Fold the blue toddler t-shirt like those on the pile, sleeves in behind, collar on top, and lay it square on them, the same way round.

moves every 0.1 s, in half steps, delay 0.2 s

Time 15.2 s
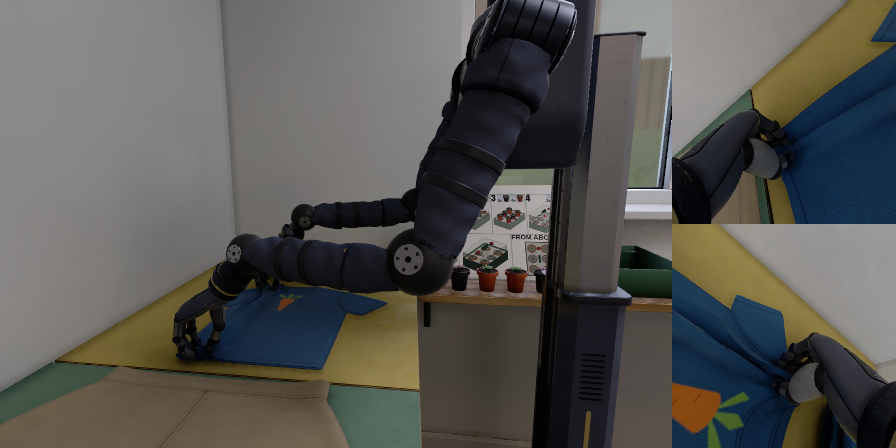C511 R450593525499600500402499518016t515533624i521564625m504564625r488563622l472565609e554539529 L434593434499600500598501482005t516461622i521442624m504440624r488443622l473441609e527540389

R504514502t500502499i499497499m500499500r500496499l500496500 Lt502483493i499510497m500506499r500501500l500501500
Rt501514495i499491497m500498498r500496500l500496500 Lt502485494m500505499
R504512500t502524491i499486495m500495498 Lt502487495m500504499r500502500l500502500
Rm500495498r500498500 Lt501489496i500508498
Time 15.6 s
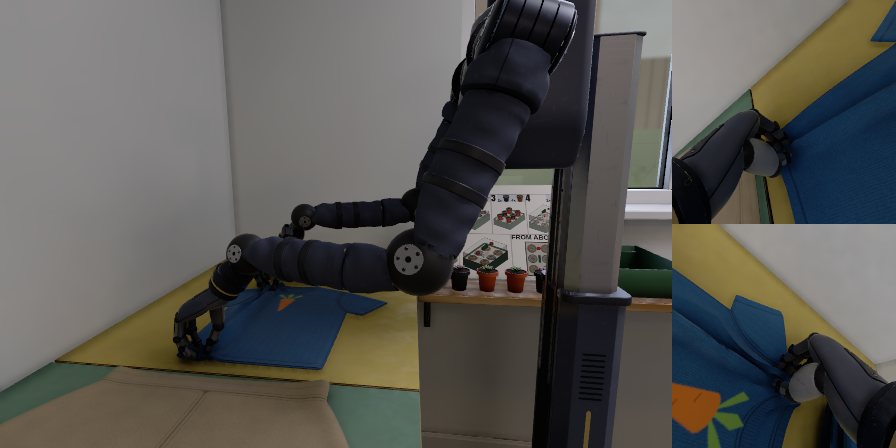C511 R451593525499600500402499518010t515535623i521560625m504560625r487557622l472559610e554539529 L434593434499600500598501482000t516457621i520443624m504442624r488444622l473442609e527540389

R504510502t502515494i500490497 Lt501492497i500507498r500502500l500502500
Rt501513495i499491497m500497499 Lt501494498i500505499m500502500
R503512499t501511496i499492498 Lt500496499i500504499
Rt501509497i499493498m500498499r500499500l500499500 Lt500498499i500503499m500501500r500501500l500501500
Rt501507498i500494499 Lt500499500
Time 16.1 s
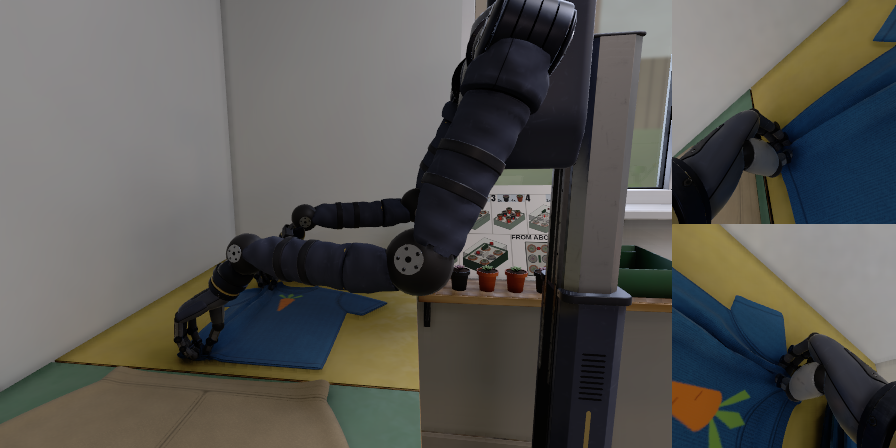C511 R451593525499600500402499518002t515542622i521558625m504559624r487556622l472558609e555539529 L434593434499600500598501482000t516458622i521443625m504443624r488446622l473444609e527540389

R504512502t501505499i500495499m500498500 Lt500501501i500502500m500500501
Rr500499500
Rt502516493i500490496m501495498r500498500l500499500 Lt501491497i500506498m500502499
Rt503527486i499484493m501492496 Lt503479491i499513495m501506498r500501500l500501500
Rt503528486i499483493 Lt504473486i499517493m501508496
Rm500492497
R502512501 L501510498m500507497r500501500l500501500
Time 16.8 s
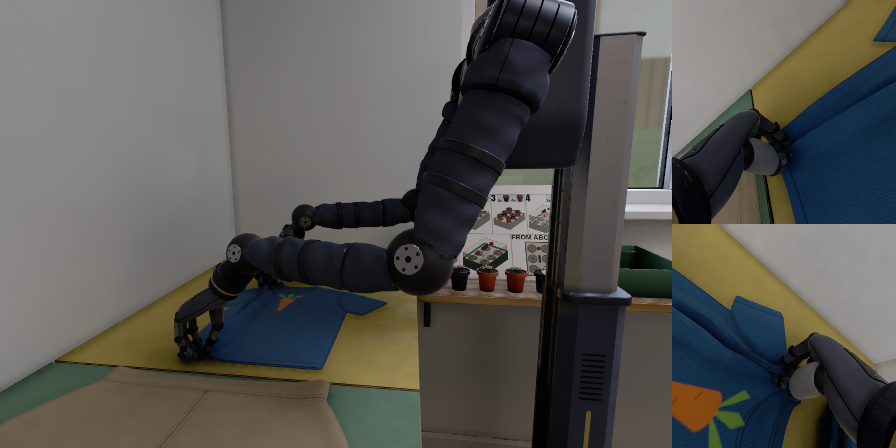C511 R451593525499600500402499518001t516542623i521558625m504558624r487554622l472556609e555539529 L434593434499600500598501482000t516457622i521443625m505445624r488448622l472446609e527540389

Ri499482493l500499500 Lm500507497
R502510501m500491496r500498499 Lt503474486r500501500l500501500
Lt503473486i498518492m500507497r500501500
Rt504528485i500481492
Rl500499500
R502512501 Lm501507497
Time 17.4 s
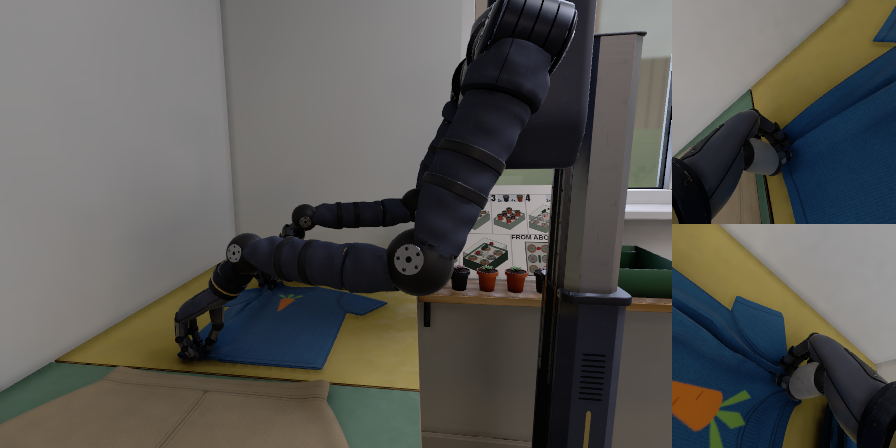C511 R451593525499600500402499518001t516542623i521558625m503558625r487553622l472555609e555539529 L434593434499600501598501482000t514457622i518443625m504446624r488449622l472447609e527540389

Rm501491496 L500508496
hold
Ll500501500
hold
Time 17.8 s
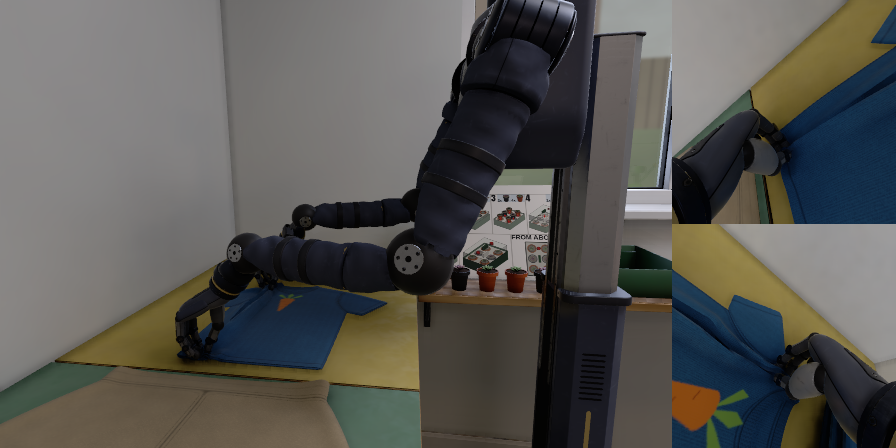C511 R451593526499600500402499519001t518542623i526557625m504558625r487552621l472554609e555539529 L434593435499600501598501482000t514457622i517443625m504446624r488449622l472447609e527540389

hold
hold
Ri494483493
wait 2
Ri498481492
hold
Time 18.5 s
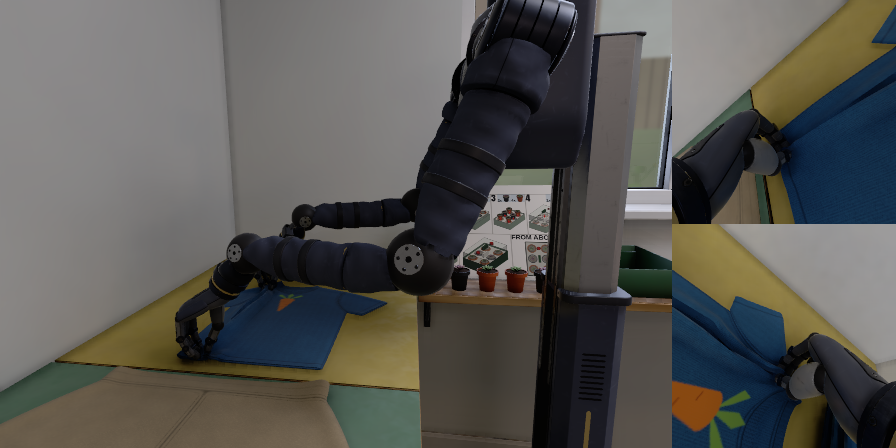C511 R451593524499600500402499518001t515542623i520557625m504558625r487552621l472554609e555539529 L434593434499600501598501482000t514457622i517443625m504446624r488449622l472448609e527540389

hold
hold
hold
hold
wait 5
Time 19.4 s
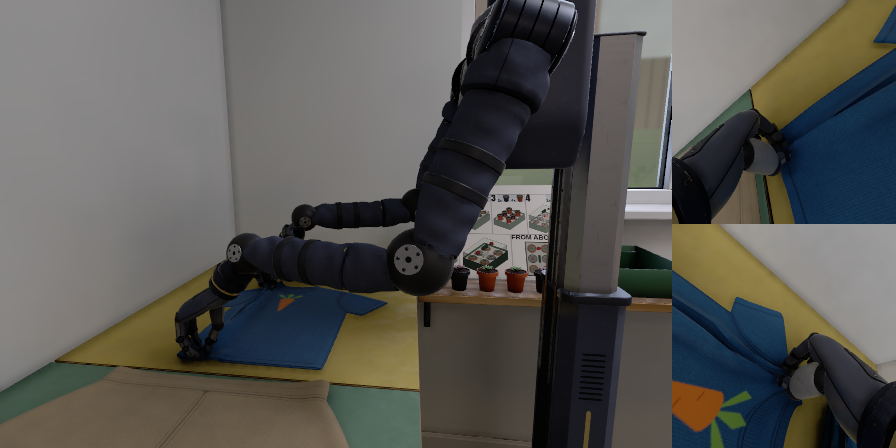C511 R451593524499600500402499518001t513542623i516557625m504558625r487552621l472554609e555539529 L434593434499600501598501482000t514457622i517443625m504446624r488449622l472448609e527540389

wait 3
R505506504 L501504498
R506498505 L502496496e496496485
R506490505 L504486495
R508478502r500499500 L506476496
R512468499 L510470498
R513464500 L513466495
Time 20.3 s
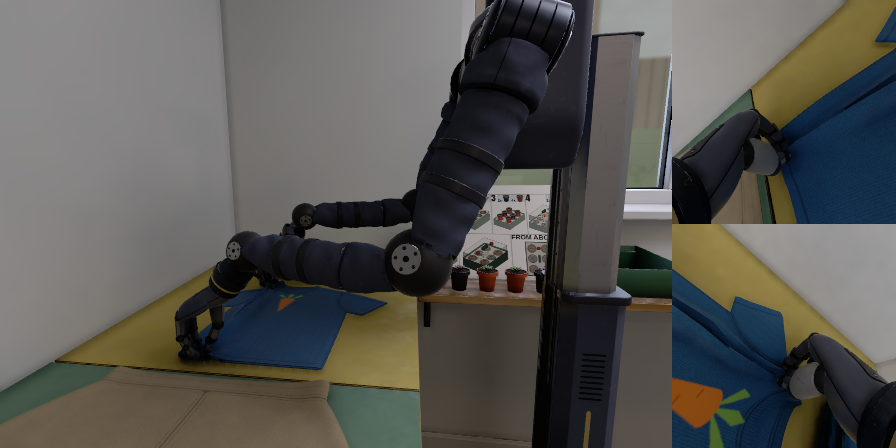C511 R452592525500600500402500518001t513542623i516558625m504558625r487552621l472554609e556539530 L435591434500600500598500482000t513457622i517443625m504446624r488449622l472448609e527540386

R518464499499500497500 L516464494
R521464497 L520464494499500497500
R524466496499500497500 L525466494
R528468495499500497500 L529466494499500497500
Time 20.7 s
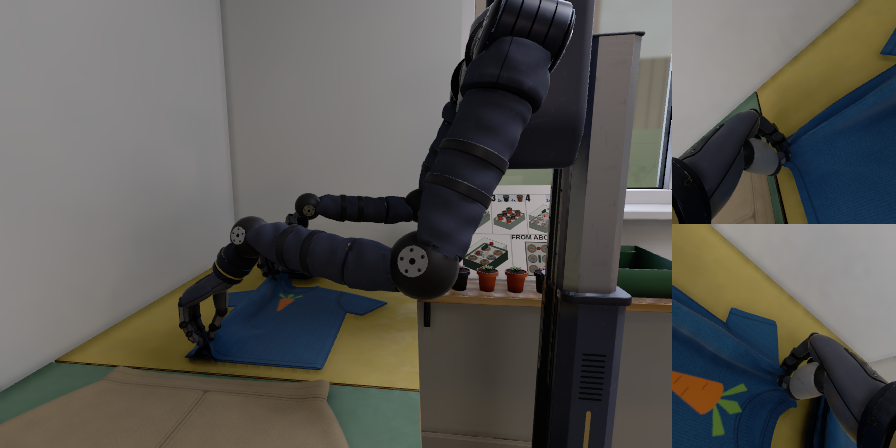C511 R455584525501600500402501518001t513542623i516558625m504557625r487551621l472554609e559540532 L438584433500600500598500482000t513457622i517443625m504446624r488449622l472448609e529540383

R533468495500500496500 L532468493500500496500
R534468493 L534468493500500496500
R535470492499500497500 L534470493
R535472492500500496500 L536472494499500497500
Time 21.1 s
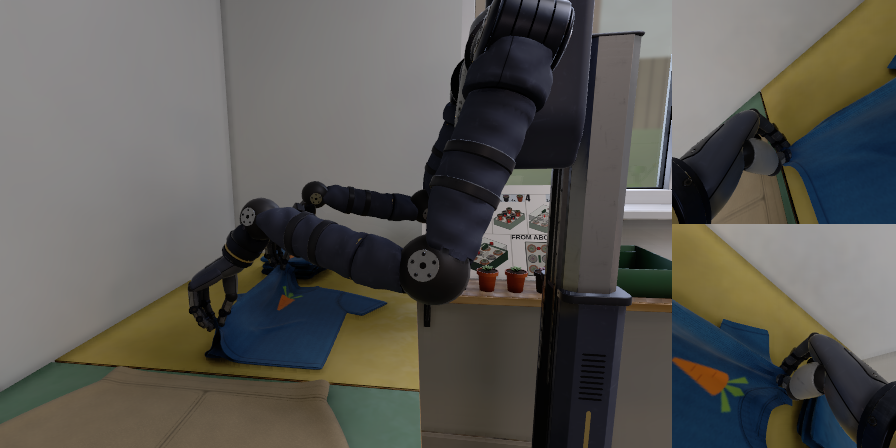C511 R461577523502600500402502518001t513542623i516558625m504557625r487551621l472554609e563541534 L444576432502600500598498482000t513457622i517443625m504446624r488449622l472448609e532541380

R534470493500500496500 L534470493498500495500
R533470495500500496500 L534470493
R533468495498500495500 L532468493500500496500
R531468494498500495500 L532470493500500496500
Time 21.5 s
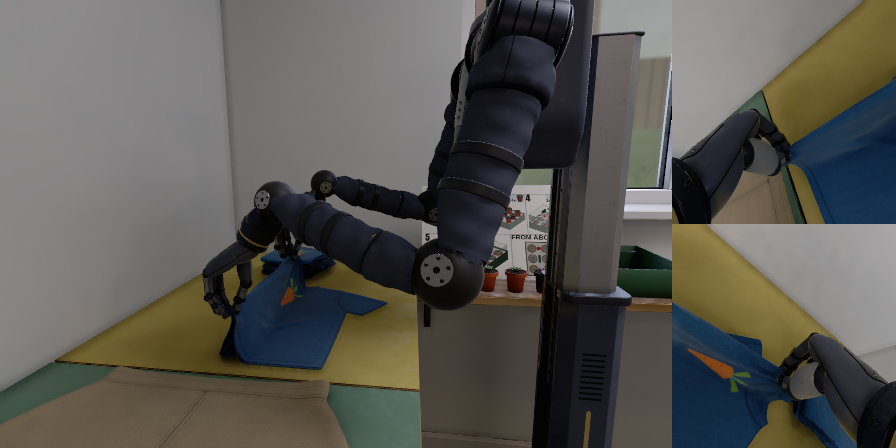C511 R469570522504600499402504518001t513542623i516558625m504557625r487551621l472554609e567541535 L452570430505600499598495482000t513457622i517443625m504446624r488449622l472448609e535541378

R531470494498500495500 L531470494498500495500
R532470493498500495500 L531470494498502495500e499496488
R531468494500500496500 L531468494498502495500e492492479
R531468494500500496500 L532468493499500493500e493492481
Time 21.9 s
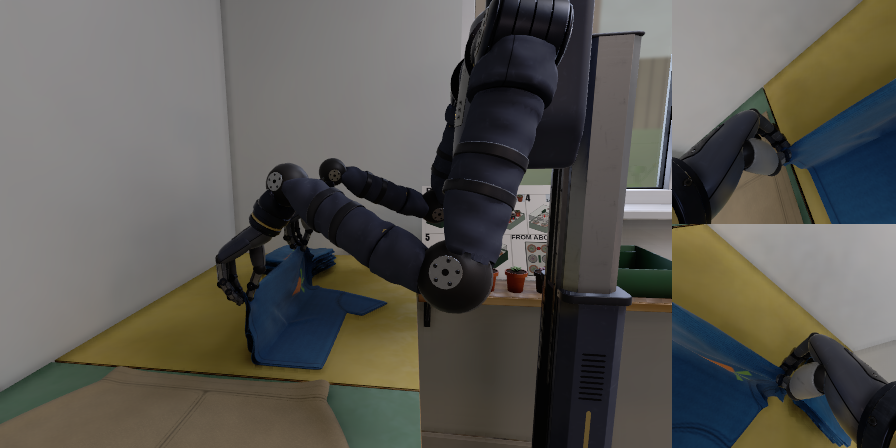C511 R476563521508600498402508518001t514542623i516558625m504557625r487551621l472554609e570541536 L459563429507600498598492482000t513457622i517443625m504446624r488449622l472448609e536541375

R529472494499500493500 L529470494e496496489
R528474495 L527474495500500496500
R524478496500500496500 L524478496500500496500
R520482496 L520480496
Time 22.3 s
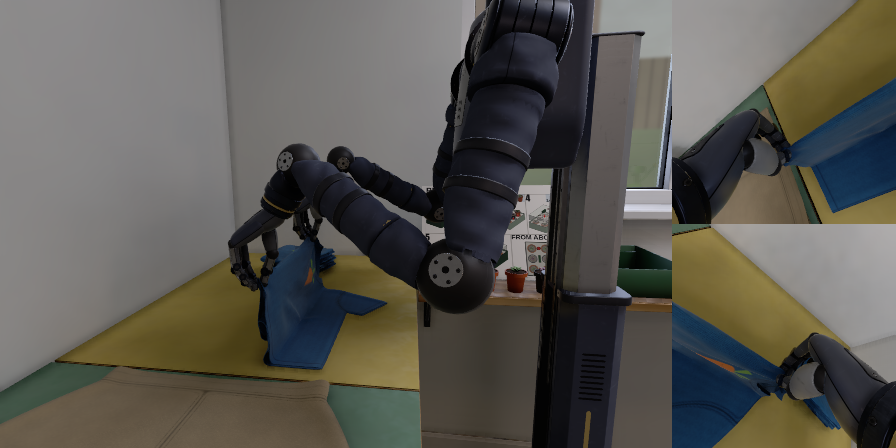C511 R483557519511599498402512518001t514542623i516558625m504557625r487551621l472554609e571541537 L466557428511599498598489482000t513457622i517443625m504446624r488449622l472448609e536540372

R514486498499500497500 L515486496499500497500
R510490498499500497500 L510490498
R505494498 L504494500
hold
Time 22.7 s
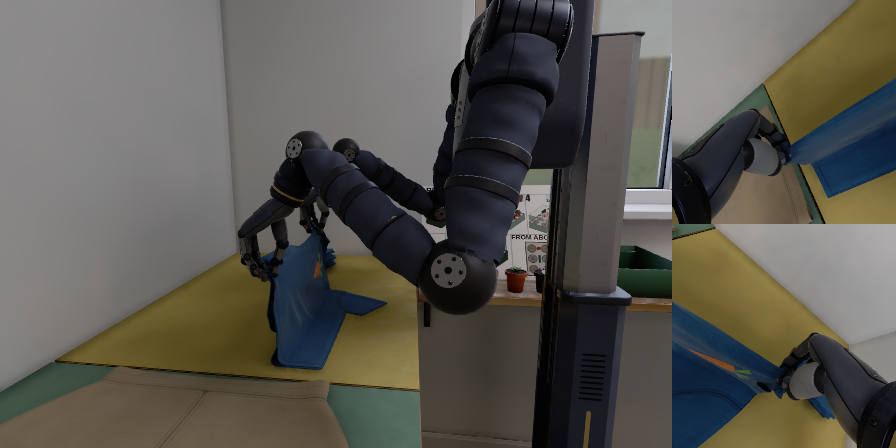C511 R487553519513599497403513518001t514542623i516558625m504557625r487551621l472554609e571541538 L470553427513599498597487482000t513457622i517443625m504446624r488449622l472448609e536540372

R500500500
hold
hold
hold
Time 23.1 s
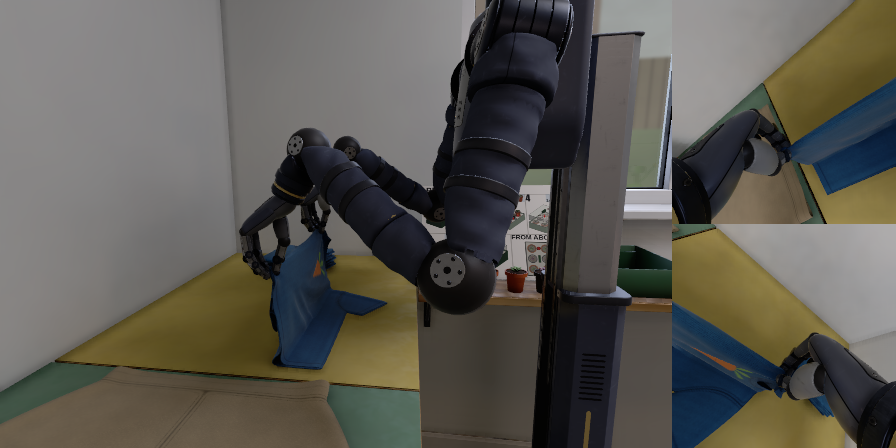C511 R487553518514599497403514518001t514542623i516558625m504557625r487551621l472554609e571541538 L470552427513599498597487482000t513457622i517443625m504446624r488449622l472448609e536540372

hold
hold
hold
hold
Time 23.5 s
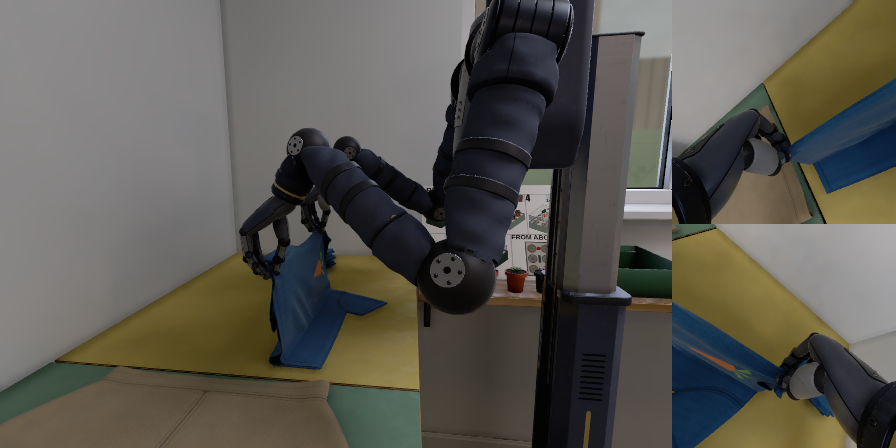C511 R487553518514599497403514518001t514542623i516558625m504557625r487551621l472554609e571541538 L470552427513599498597487482000t513457622i517443625m504446624r488449622l472448609e536540372

hold
hold
hold
hold
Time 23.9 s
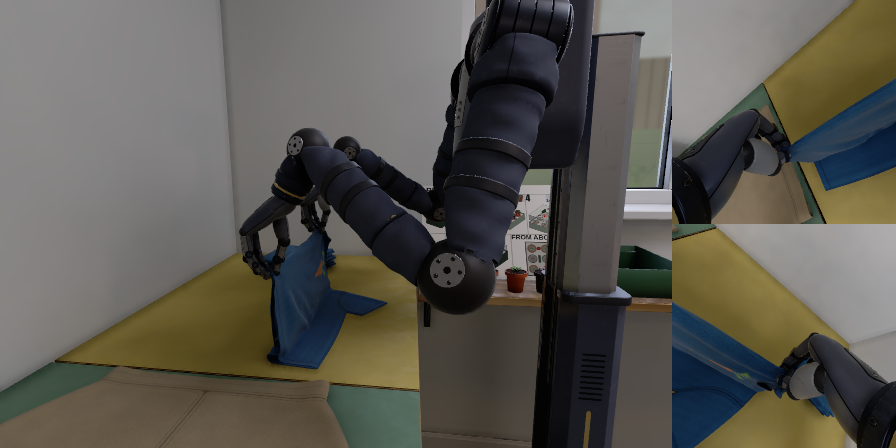C511 R487553518514599497403514518001t514542623i516558625m504557625r487551621l472554609e571541538 L470552427513599498597487482000t513457622i517443625m504446624r488449622l472448609e536540372

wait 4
R495504502 L496504500499500497500
R488508503499500497500 L488508501
R479512503500500496500 L479512503499500497500
R473516505500500496500 L472518505500500496500
R470520508500500496500 L469522506500500496500
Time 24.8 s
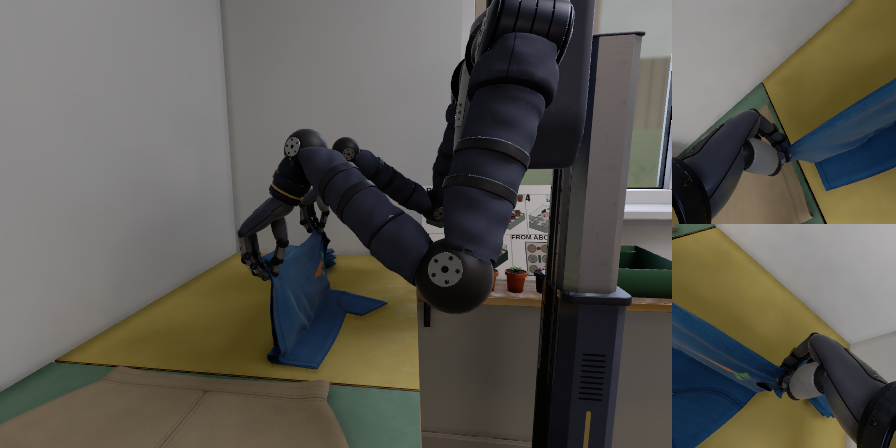C511 R486554519515599497403515518001t514542623i516558625m504557625r487551621l472554609e569540537 L468554427514599497597485482000t513457622i517443625m504446624r488449622l472448609e534540373

R468524507498500495500 L469522506498500495500
R469524506498500495500 L469522506498500495500
R471524506500500496500 L469524506500500496500
R471524506500500496500 L471524506500500496500
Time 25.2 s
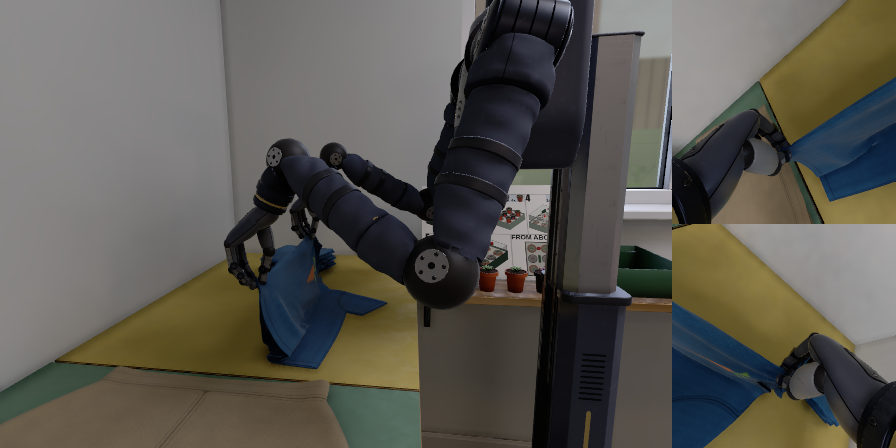C511 R479559520519598496404519518001t514542623i516558625m504557625r487551621l472554609e563539537 L462558428519598496596481482000t513457622i517443625m504446625r488449622l472448609e530539376

R471524506500500496500 L472524505498500495500
R471526506500500496500 L472526505498500495500
R473528505498500495500 L473528505500500496500
R474526504498500495500 L475528506500500496500
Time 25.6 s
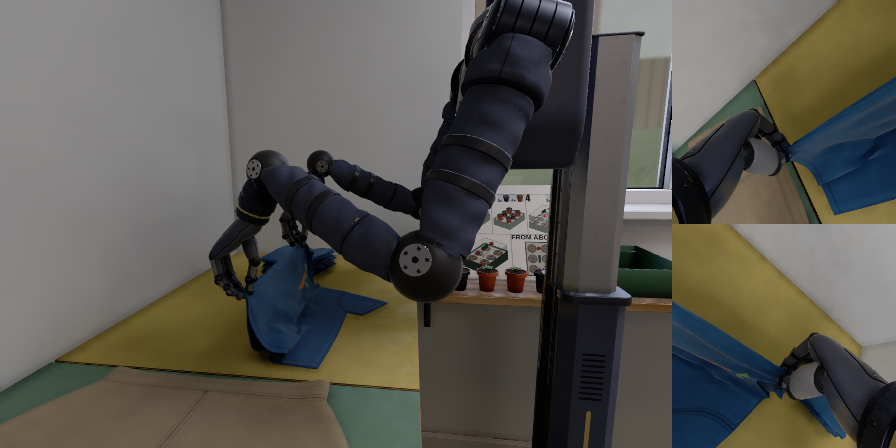C511 R473564521523597496404523518001t514542623i516558625m504557625r487551621l472554609e558538535 L455564429523597495596477482000t513457622i517443625m504446625r488449622l472448609e526538379

R478524505500500496500 L476524504500500496500
R482520505 L481520502499500497500
R488514503501500498500t505529485 L488514501
L496506500500500500500
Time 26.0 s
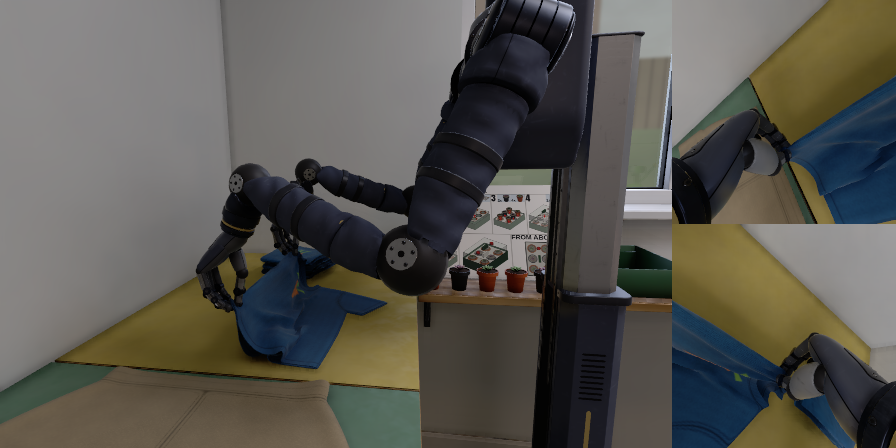C511 R467570522527596495405527517001t514542623i516558625m504557625r487551621l472554609e554537534 L450569431527596495595473482000t513457622i517443625m504446625r488449622l472448609e523537382

hold
hold
L502500501
hold
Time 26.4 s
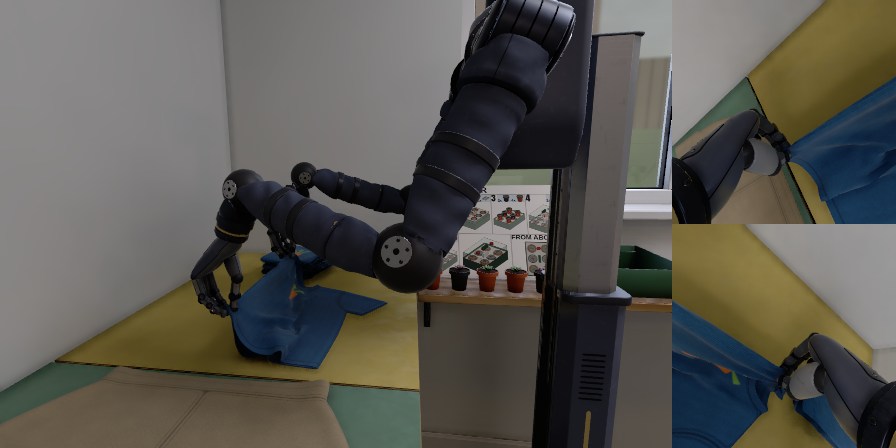C511 R466571522527596495405528517001t514542623i516558625m504557625r487551621l472554609e553537534 L449571431527596495595473482000t513457622i517443625m504446625r488449622l472448609e522537382

hold
R500500500
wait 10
R497504501498500499500 L496504500
R492508503 L490508502499500497500
R485514504499500497500 L485514504
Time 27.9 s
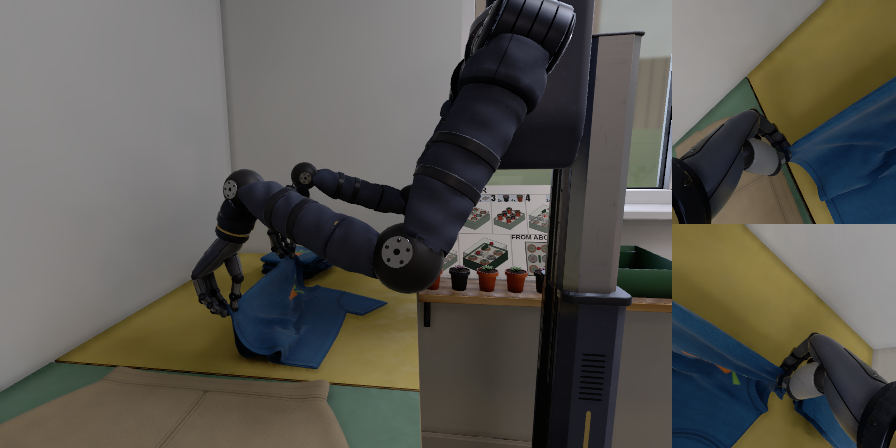C511 R466571523527596495405528517001t514542623i516558625m504557625r487551621l472554609e553537534 L449571431527596495595473482000t513457622i517443625m504446625r488449622l472448609e522537383

R480520504500500496500 L480518504499500497500
R477524503500502496500 L477522503500500496500
R476524504500502496500 L476524504498500495500
R476524504500500496500 L475526506498500495500
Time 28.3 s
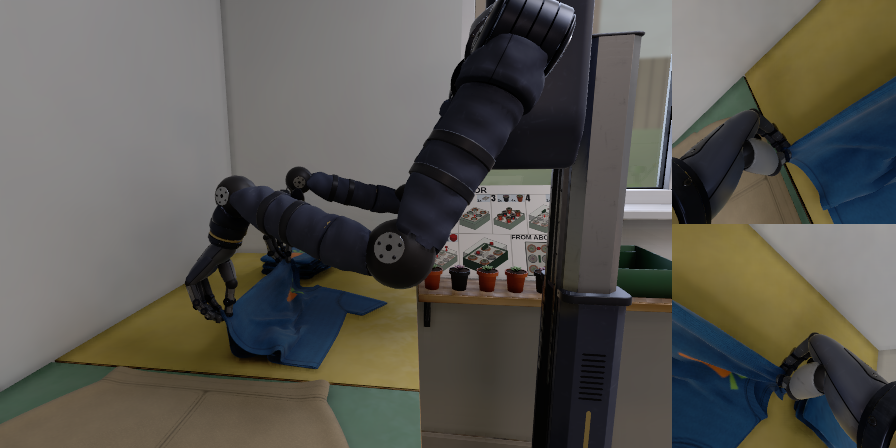C511 R462575523530595494406530518001t514542623i516558625m504557625r487551621l472554609e549535533 L445575431530595494594470482000t513457622i517443625m504446625r488449622l472448609e519535385

R475524506499500497500 L476526504
R475526506499500497500 L474524504499498497500
R476526504500500496500 L476524504500498496500
R474524504 L475524506
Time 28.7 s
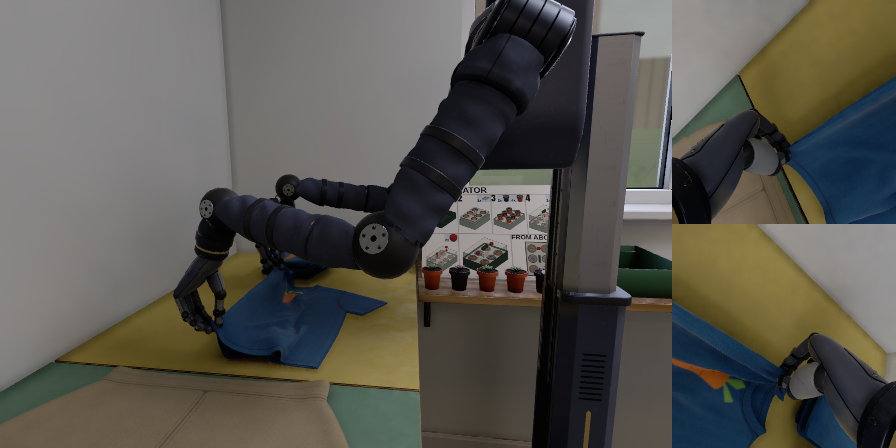C511 R457581524533594494407534517001t514542623i516558625m504557625r487551621l472554609e543533531 L440581432533594493593466483000t513457622i517443625m504446625r488449622l472448609e515533389

R473524505499500497500 L474526504501500498500
R476526504 L476526504499500497500
R476526504501500498500 L476526504
R478524505501500498500 L479524503
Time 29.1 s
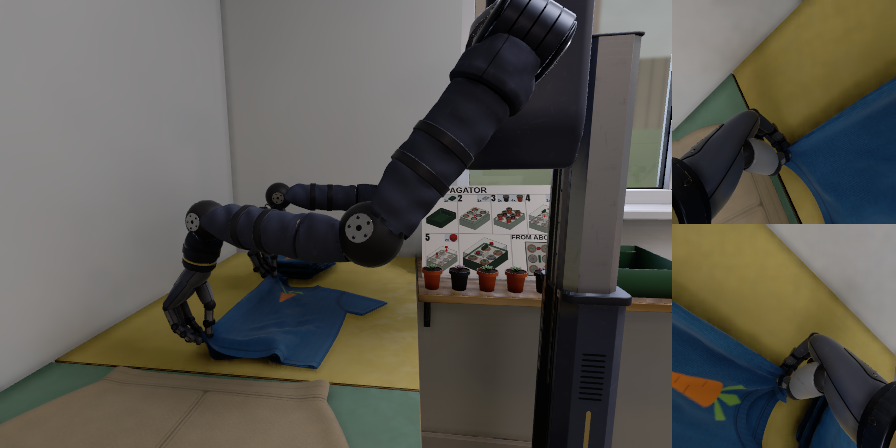C511 R451586525535593493408536517001t514542623i516558625m504557625r487551621l472554609e537529528 L434586434536593494592464483000t513457622i517443625m504446625r488449622l472448609e510529394

R480520504 L480520504500500500500
R486516502500500500500 L483516503
R490510502 L488510501498500499500
R495504502500500500500 L496504500
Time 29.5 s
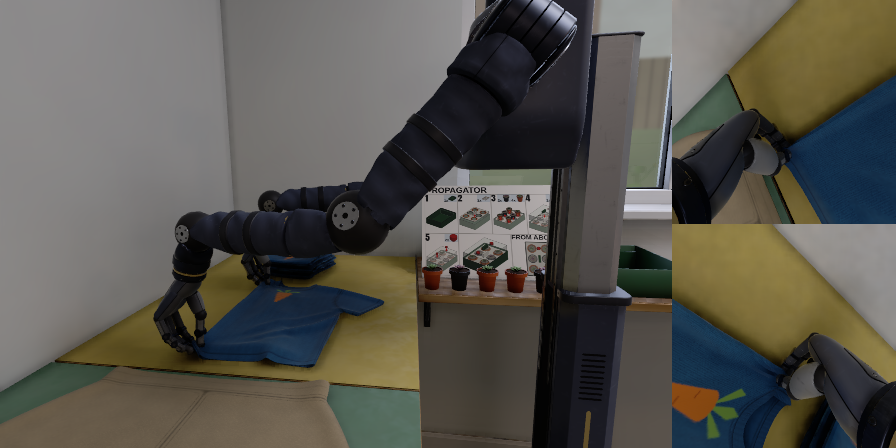C511 R447591526537593493409537517001t514542623i516558625m504557625r487551621l472554609e531525526 L430591434536593493591463483000t513457622i517443625m504446625r488449622l472448609e506526398

L500502500500500500500
hold
hold
Rt505528486 Ll500499500
Rt504517492i504489495m500498498r500507501l499506501 L500498500t504485493i503511496m500500499r499494501l499493501
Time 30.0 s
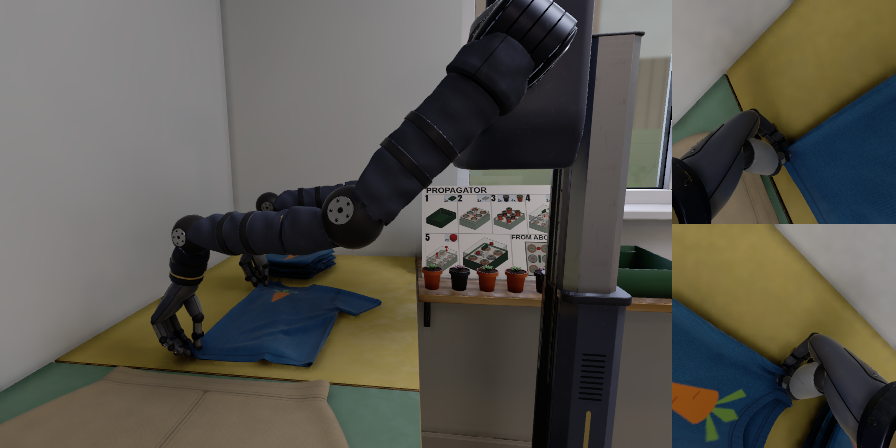C511 R447592526537593493409537517001t514542623i516558625m504557625r487551621l472554609e530525526 L429592434537593493591463483000t513457622i517443625m504446625r488449622l472448609e505525399

Rt502493500i505507500m500511500r500515501l499516501 Lt502509501i502495500m500489501r500487501l498486501
Rt501476502i503518500m500519501r500524501l499521500 Lt501525502i502485500m500483501r500476500l500478500
Rt500472502i501520500m500518501r500518500l501515500 Lt500529502i502481500m500480500
Rt499479501r500512499l501509499 Lt500521501i502483500m500486500
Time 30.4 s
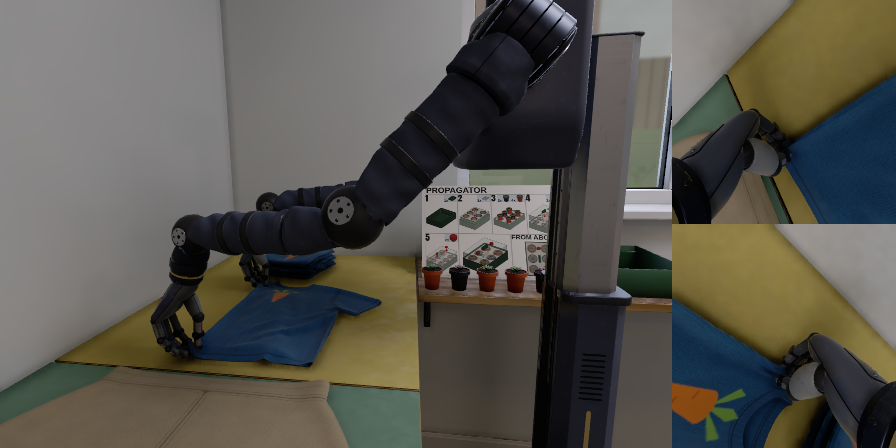C511 R447592526537593493409537517015t516535623i521564625m504567625r487566622l471568611e530525526 L429591434537593493591463483012t515465623i519439625m504436625r487436623l471434610e505525399

Rt500493500i501510501l502506499 Lt500508500i501492500r500494499l501493499
R500502500i501507501m500504501 Lt500501500i501495500
Ri501507501 Li500496501
Rl500501500
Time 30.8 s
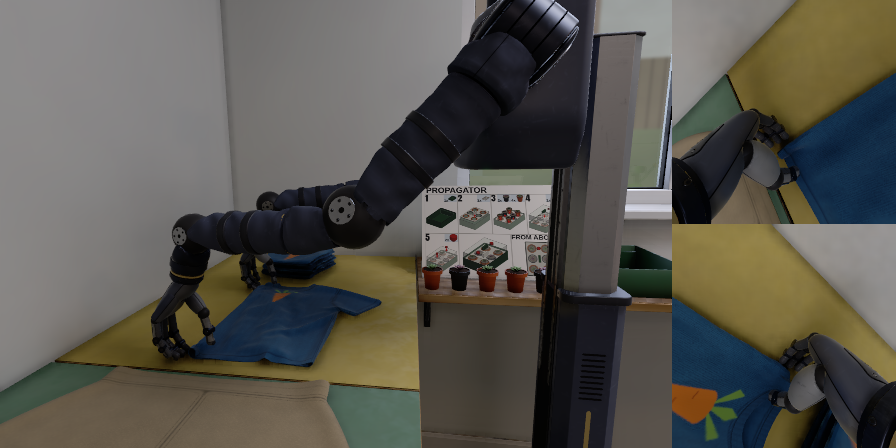C511 R447591526536593493409537517045t515516624i521575625m504577625r487577621l472578609e530525526 L430591434537593493591463483046t515485624i521425625m504423625r487423622l472422609e505525399

Ri500507500m501503500 Li500496501m499499500
R497502501 L496500500i500495501
R493502501i500507501 L493500501
R488500501i500506501m500501500 L488498503
R487498500m499499500 L486496502i501495500m501500500
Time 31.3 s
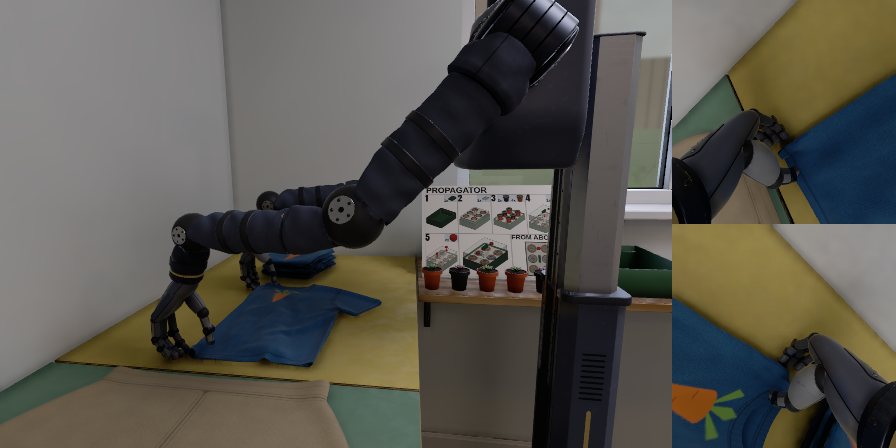C511 R446591526536593493409537517047t515516625i521578625m505579625r487578621l473580609e529524526 L429591434537593493591463483046t515484624i521423626m503422625r487422621l472420609e505525399

R486496502500500500500m499498500 L485494504501500503500
R486492502501500503500i500503500 L486492502i500501500
R490488502502500505500 L490486502500500504500i499503500
R496482500502500505500i500496500 L497480503502500505500
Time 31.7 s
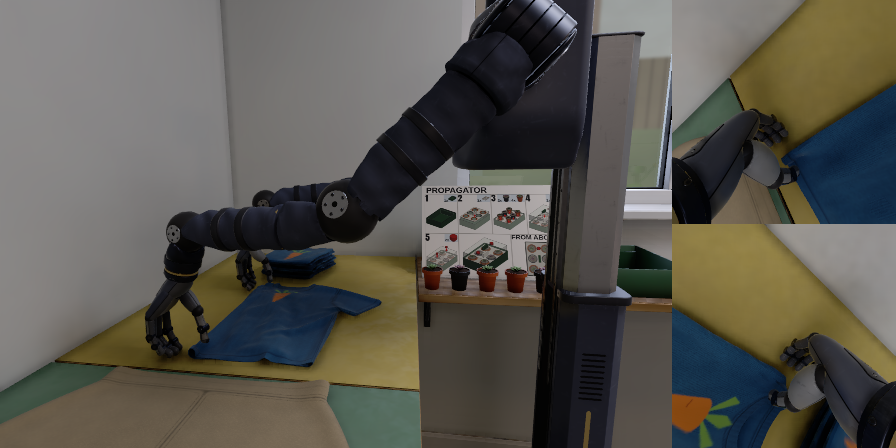C511 R443590527536593493409537517049t515516625i521582626m504578625r487578621l473580609e527522525 L426590435536593493592464483048t515484624i522419626m504422625r487422621l472420609e503523401

R501474498501500507500i500495500 L502474501501500507500
R501466498500500509500 L500466500500500509500i500501500
R503458497502500510500 L504460500502500510500
R507454499501500512500 L511454501503500512500
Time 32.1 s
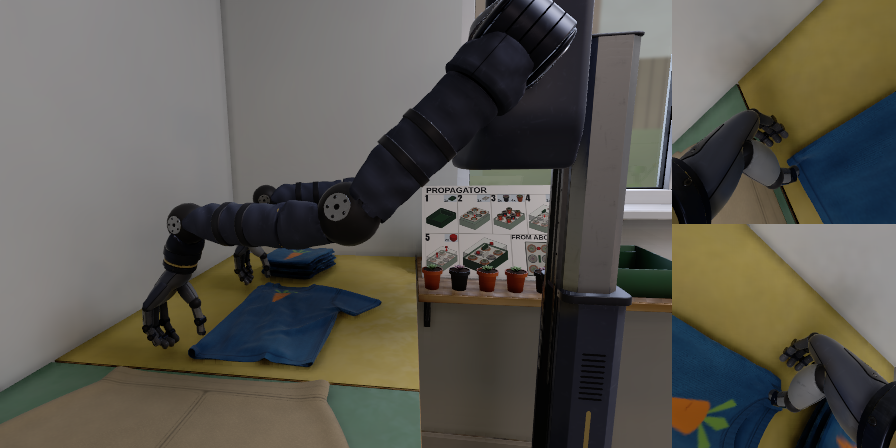C511 R442584527531595494407531517046t515516625i521578626m504578625r487578621l473580609e530524527 L425584435530595494593469483047t515484624i521422626m504422625r487422621l472420609e505525398

R519452498501500512500e538518528 L519452498501500512500e520516461
R528452495501500512500e540518532 L527450495502500510500e520514456
R535454492502500510500 L535454492502500510500
R539458492502500510500 L541460492502500510500
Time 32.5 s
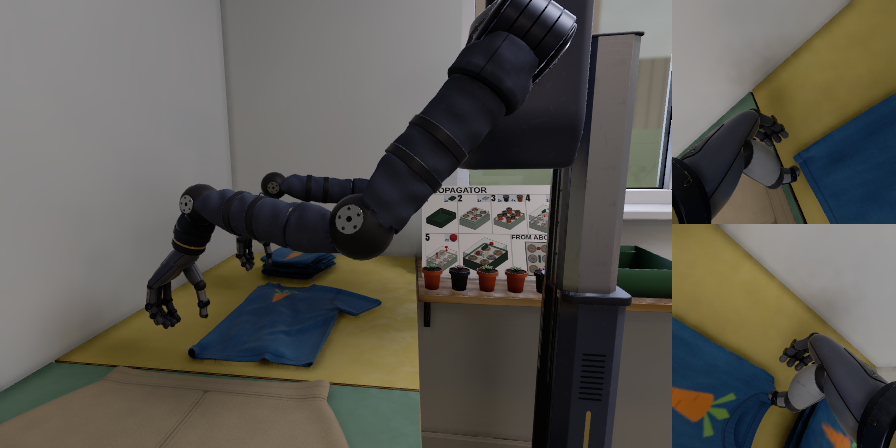C511 R445574526522597496404522518046t515516625i521577626m504578625r487578621l473580609e538529532 L428574435522598496596478482047t515484624i521422626m504422625r487422621l472420609e509528390

R541464492502500510500 L541464492502500510500
R544470491502500510500 L542470491502500510500
R543476493502500510500 L542476491502500510500
R543480493500500509500 L541480492503500508500
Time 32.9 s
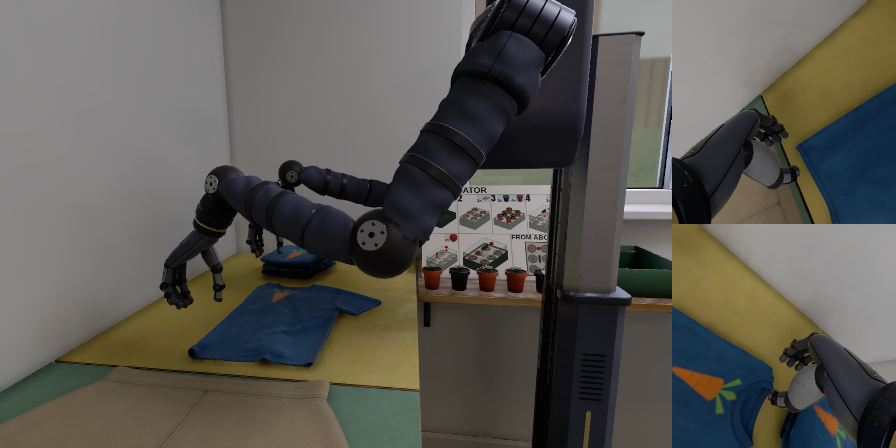C511 R453567525515599497403515518046t515516625i521577626m504578625r487578621l473580609e545532535 L436566434515599497597485482047t515484624i521422626m504422625r487422621l472420609e515532385

R544482491501500507500 L544482491501500507500
R546482490501500507500 L548482491501500507500
R551484490501500507500 L551484490501502507500
R552488491501500507500 L552488488501500507500
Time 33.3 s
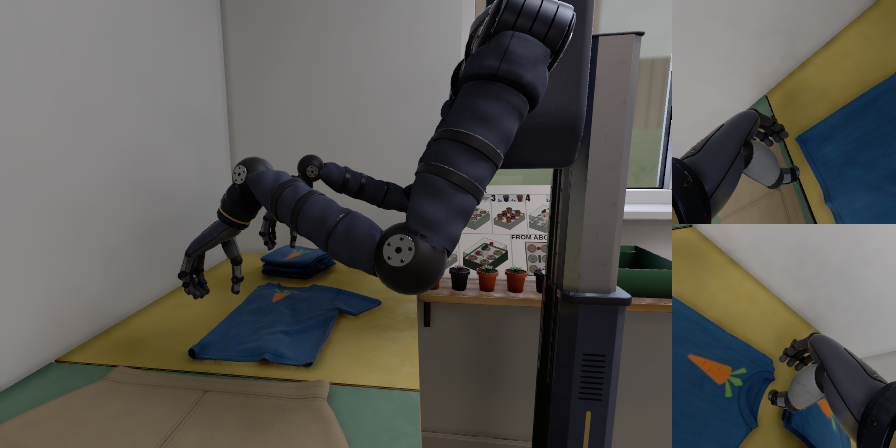C511 R463562523507600499402507518046t515516625i521577626m504578625r487578621l473580609e558537538 L446562432507600499598493482047t515484624i521422626m504422625r487422621l472420609e525537377

R548492491501500507500 L548492491501500507500
R541496492502500505500 L541496492502500505500
R530498492500500504500 L531498494501500503500
R520500494 L521500497501500503500
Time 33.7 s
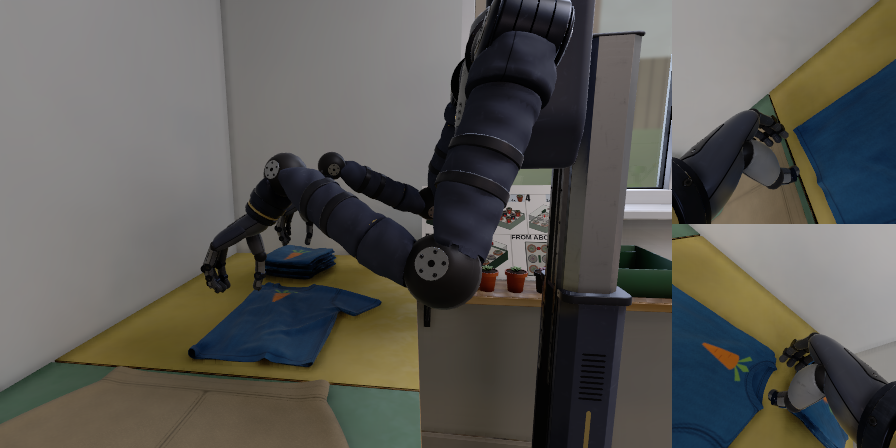C511 R474560521501600500402501519046t515516625i521577626m504578625r487578621l473580609e569540539 L456559430501600500598499482047t515484624i521422626m504422625r487422621l472420609e533539372

R510500498 L510500498
hold
L500500500
R500500500 L500500500
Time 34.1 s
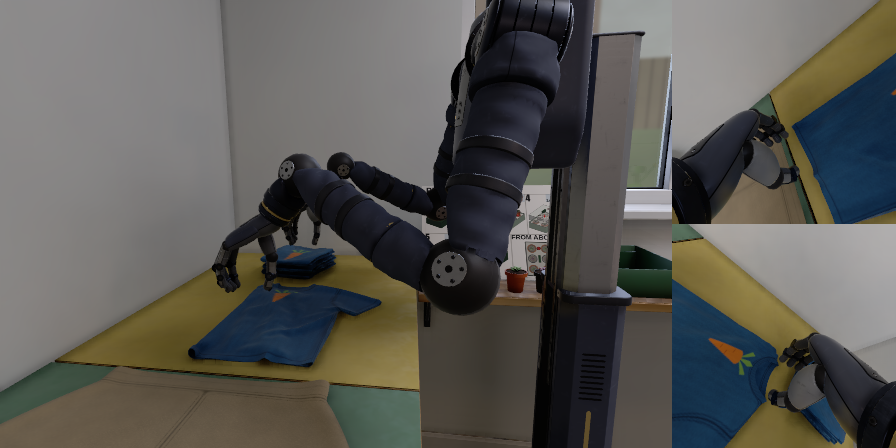C511 R476560520500600500402500519046t515516625i521577626m504578625r487578621l473580609e572540539 L459559429500600500598500482047t515484624i521422626m504422625r487422621l472420609e536540371

R503500499t500496500i500504500m500504500r500504500l500504500 Lt500504500i500496500m500496500r500496500l500496500
R507506499t500494500i500506500m500506500r500506500l500506500 L507506499t500506500i500494500m500494500r500494500l501496500
R513514495 L514514498
R523524493 L523524497l500497500
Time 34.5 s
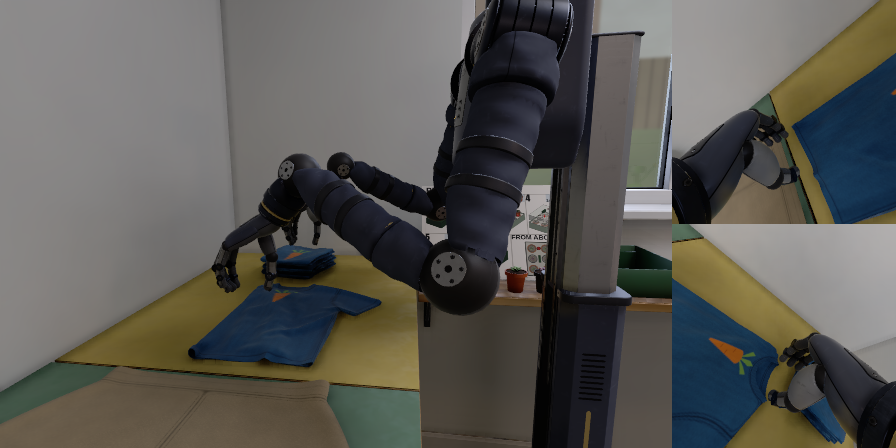C511 R477560520500600500402500519052t515513625i521581626m504581625r487581621l472583609e572540539 L460560429500600500598500482053t515487624i521419626m504419625r487419621l473417609e537540370

R528534491 L529532498
R531540490 L532538497
R529542489 L531542499
R527544490 L528544497
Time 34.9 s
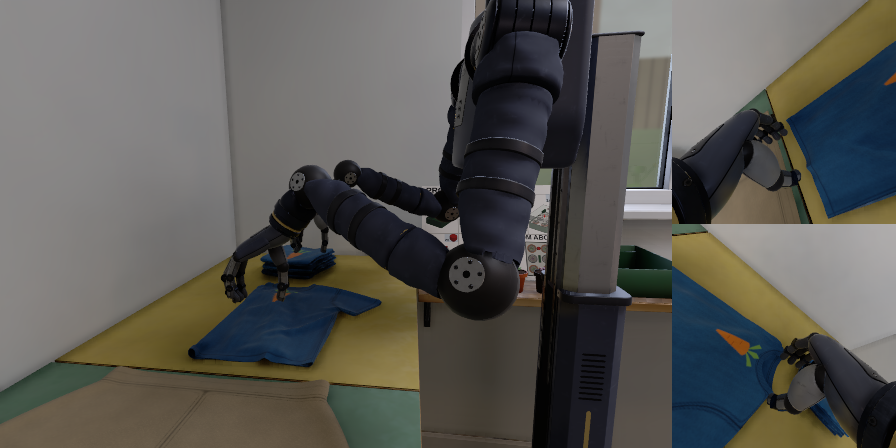C511 R482567518500600500402500519058t515511625i521583626m504584625r487583621l472586609e580541538 L465566429500600500598500482058t515490624i521417626m504416625r487416621l473414609e543541368

R523546493 L523544497
R520546496 L519546498
R515546496 L516546499
R511548496 L513546500
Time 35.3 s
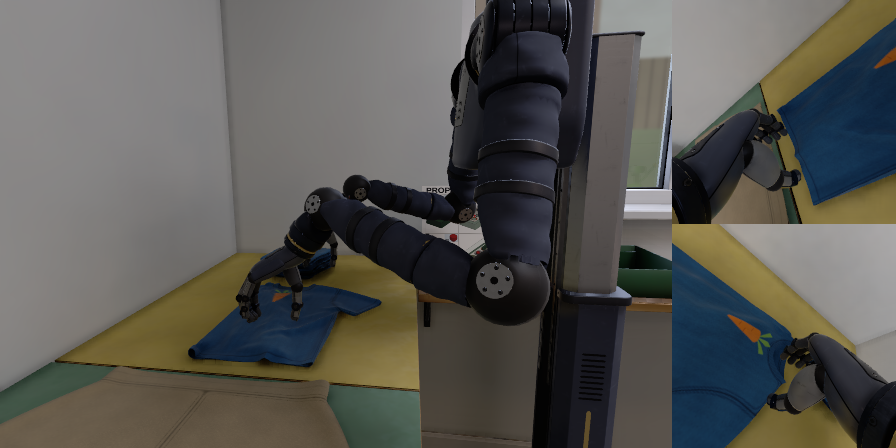C511 R488577517500600500402501519058t515510625i521583626m504584625r487583621l472586609e587542537 L471576428500600500598500482058t515490624i521417626m504416625r487416621l473414609e551542367

R511548496 L512548499
R507548499 L507548499e511500496
R507546499 L505546498
R504536500 L503534499
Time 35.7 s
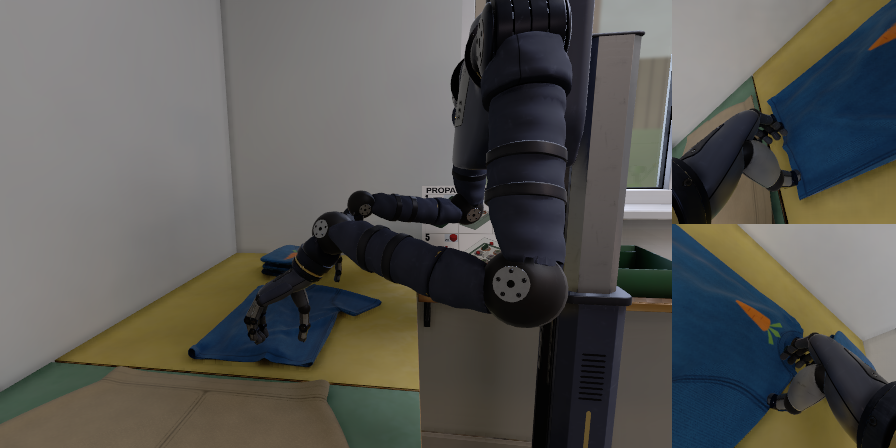C511 R489586516500600500402501519058t515510625i521583626m504584625r487583621l472586609e590542535 L473585428500600500598500482058t515490624i521417626m504416625r487416621l473414609e554542366

R502524501 L502524501
R500512500 L502512501
hold
hold
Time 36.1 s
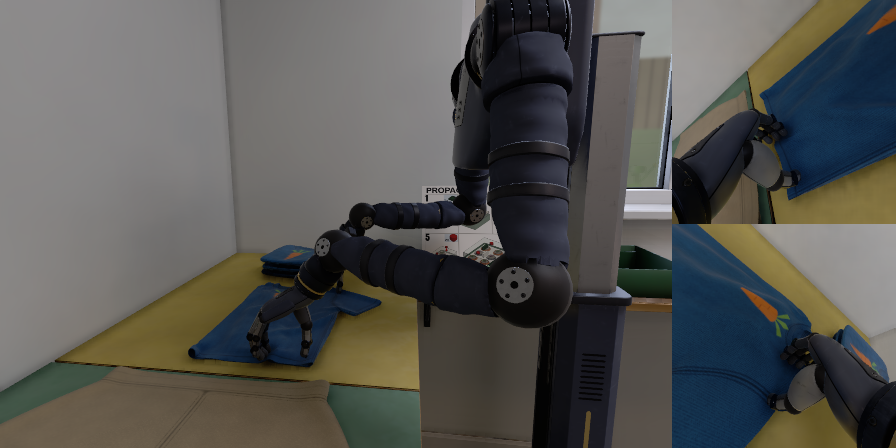C511 R490593516500600500402500519058t515510625i521583626m504584625r487583621l472586609e592543534 L474592428500600500598500482058t515490624i521416626m504416625r487416621l473414609e556542367

hold
Li500501499
R500502500i500500499m501500500 L500502500
R500504500
L500504500
R501504498 Li501500500
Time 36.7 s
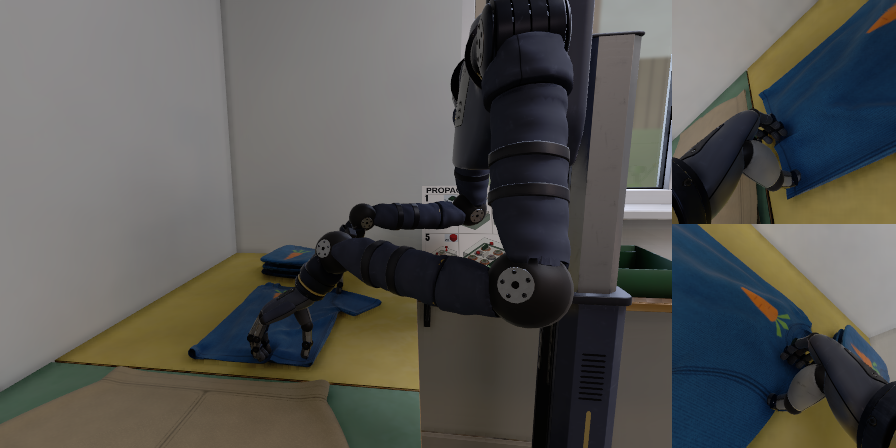C511 R490593516500600500402500519058t515510625i521583625m504583625r487583621l472586609e592543534 L474592428500600500598500482058t515490624i521417625m504416625r487416621l473414609e556542367

hold
R500506500i500500501m500500501 L500504500
Li500500501
L500504500
L500506500
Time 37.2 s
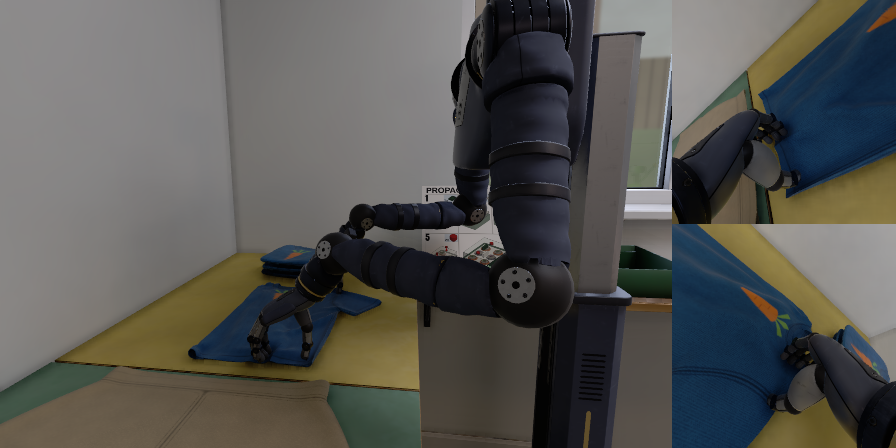C511 R490593516500600500402500519058t515510625i521583626m504583625r487583621l472586609e592543534 L474593428500600500598500482059t515490624i521416625m504416625r487416621l473414609e556542367

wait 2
Rt500505500i500496500m500495500r500495500l500495500 L498506499t500495500i500505500m500505500r500505500l500505500
R493506501 L493506501499500502500
R488506501i500496500m500495500r500495500l500496500 L488508501500500504500t500495500m500505500r500505500l500505500
Rt500504500i500496500m500497500l500498500 Lt500499500i500501500m499500500r500505500l500505500
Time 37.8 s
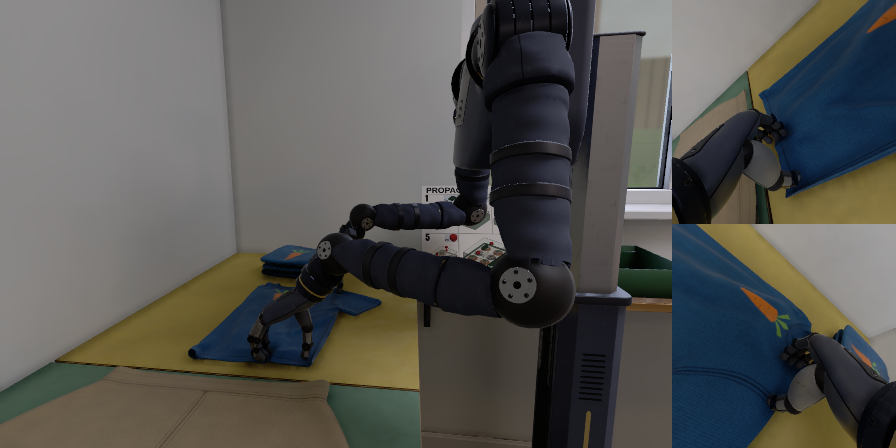C511 R490593516500600500402500519057t515510625i521582626m504582625r487583621l473584609e592543534 L474593428499600500598501482057t515489624i521417626m504417625r487417621l473415609e556542367

Rt500505500 Lt501485498i500506499m500503499r500505500
Rt501507499i500496499m500498499r500494500l500494500 Lt502474495i500511498m500506499l500503500
Rt501519497i500489498m500495499l500494500 Lt502473494i500513498m500508499r500503500l500502500
Rt502525495i500486498m500492499r500494500l500494500 Lt501486497m500507499r500505500l500505500
